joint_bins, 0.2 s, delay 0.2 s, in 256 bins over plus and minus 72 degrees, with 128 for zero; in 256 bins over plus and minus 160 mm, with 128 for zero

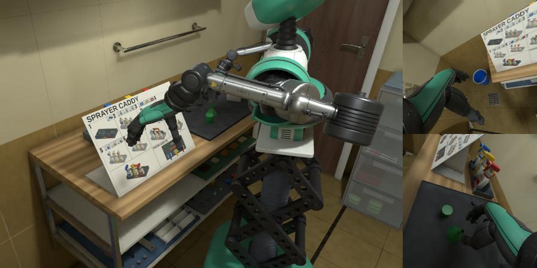R joints 102 109 -118 124 96 -43 -33, 340 -361 105, -2 0 -100, 77 64 -1, 37, tips 15 21 124, 24 73 125, 6 73 125, -10 40 66, -21 39 60. L joints 75 132 -56 132 109 -59 6, 301 437 335, -1 0 -100, -100 0 1, 96, tips 15 12 123, 21 -106 124, 4 -106 125, -12 -107 122, -28 -104 102. Torso joints 295. Base. Camera 22 1106 797, 20 -83 -52, -96 -26 4

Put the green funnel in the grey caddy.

126 126 125 126 129 132 126 70 128 131 128 128 125 128 128 125 128 128 128 128 128 128 128 128 128 128 128 128 128 128 255 128 128 128 128 128 128 128 128 128 128 128 128 128 128 128 128 128 128 128
